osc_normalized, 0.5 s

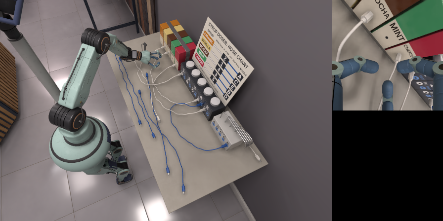R 599 358 89, 88 -13 -46, 10 -89 44, 32, tips 0 -24 133, 21 12 133, -21 12 132. Base. Camera 246 -564 1086, 20 45 -87, 91 -40 -1

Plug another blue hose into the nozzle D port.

[-0.307, -0.660, 0.003, 0.037, 0.118, -0.505, 0.55, 0.000, 0.000, 0.000, 0.000, 0.000, 0.000, 0.000, 0.000, 0.000, 0.000, 0.000, 0.000]
